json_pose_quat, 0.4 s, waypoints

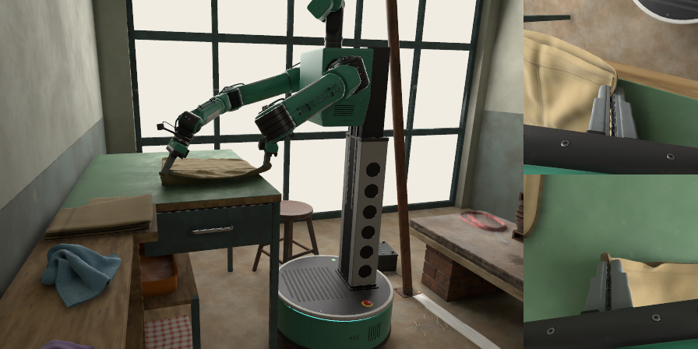R 745 121 874, 49 11 -87, 25 -97 1, 3. L 333 12 865, 8 -38 -92, -2 92 -38, 3. Base. Camera 633 1587 1225, -17 -95 -25, -98 17 1
{"right": {"position": [0.745, 0.121, 0.874], "rotation": [0.025, -0.958, -0.122, -0.258], "gripper": 0.003}, "left": {"position": [0.333, 0.012, 0.865], "rotation": [0.035, -0.018, 0.980, -0.195], "gripper": 0.003}, "base": [0.000, 0.000, 0.000]}

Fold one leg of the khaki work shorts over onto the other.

{"right": {"position": [0.749, 0.096, 0.927], "rotation": [0.028, -0.955, -0.133, -0.262], "gripper": 0.005}, "left": {"position": [0.334, -0.004, 0.898], "rotation": [0.026, -0.019, 0.985, -0.171], "gripper": 0.000}}
